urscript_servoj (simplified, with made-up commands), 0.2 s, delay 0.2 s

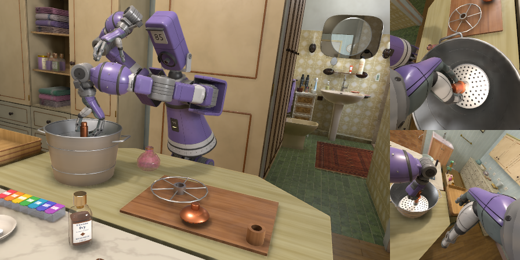R joints 158 42 -75 113 -76 115 -95, 345 -136 444, 0 0 -100, 97 -25 0, 96, tips 15 -12 123, 21 106 124, 4 106 125, -13 107 122. L joints 119 8 -88 59 99 -106 -163, 562 14 177, 37 -26 -89, 72 -52 45, 34, tips 16 -21 124, 21 -69 125, 4 -72 125, -12 -68 122. Torso joints 475. Base. Camera 1160 1014 505, -76 -60 -25, -63 77 9
right: servoj([2.7584, 0.7286, -1.3151, 1.9654, -1.3190, 2.0118, -1.6522])
right: rq_move(0)
right: set_thumb([0.015, -0.012, 0.123])
right: set_index([0.021, 0.106, 0.124])
right: set_middle([0.004, 0.106, 0.125])
right: set_ring([-0.013, 0.107, 0.122])
left: servoj([2.0756, 0.1353, -1.5415, 1.0355, 1.7217, -1.8576, -2.8464])
left: rq_move(165)
left: set_thumb([0.016, -0.021, 0.124])
left: set_index([0.021, -0.069, 0.125])
left: set_middle([0.004, -0.072, 0.125])
left: set_ring([-0.012, -0.068, 0.122])
set_torso([0.475])
set_base([0.000, 0.000, 0.0000])

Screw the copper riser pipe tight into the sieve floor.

left: servoj([2.0678, 0.1072, -1.5087, 0.9781, 1.7511, -1.8554, -2.4839])
left: rq_move(161)
left: set_thumb([0.015, -0.021, 0.124])
left: set_middle([0.004, -0.073, 0.125])
left: set_ring([-0.012, -0.069, 0.122])
set_base([0.000, 0.000, 0.0001])
